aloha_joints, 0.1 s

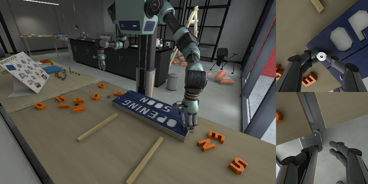R joints -33 11 133 10 -99 107, 239 -261 106, 1 0 -100, -17 -99 0, 38, tips 0 -28 145, 12 27 146, -12 27 146. L joints 7 51 54 52 -71 27, 383 665 63, 3 5 -100, -57 -82 -6, 16, tips 0 18 144, 12 -16 146, -12 -14 146. Torso joints 906. Base. Camera 884 801 479, -66 -59 -46, -68 73 3
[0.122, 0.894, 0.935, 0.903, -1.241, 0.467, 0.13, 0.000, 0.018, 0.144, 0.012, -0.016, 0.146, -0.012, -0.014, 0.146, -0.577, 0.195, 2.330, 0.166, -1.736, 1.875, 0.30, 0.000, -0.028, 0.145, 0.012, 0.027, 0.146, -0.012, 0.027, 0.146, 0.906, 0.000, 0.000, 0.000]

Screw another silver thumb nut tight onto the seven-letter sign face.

[0.113, 0.899, 0.945, 0.917, -1.239, 0.366, 0.01, 0.000, -0.012, 0.127, 0.012, 0.009, 0.135, -0.012, 0.009, 0.135, -0.576, 0.197, 2.329, 0.168, -1.736, 1.876, 0.30, 0.000, -0.028, 0.145, 0.012, 0.027, 0.146, -0.012, 0.028, 0.146, 0.906, 0.000, 0.000, 0.000]
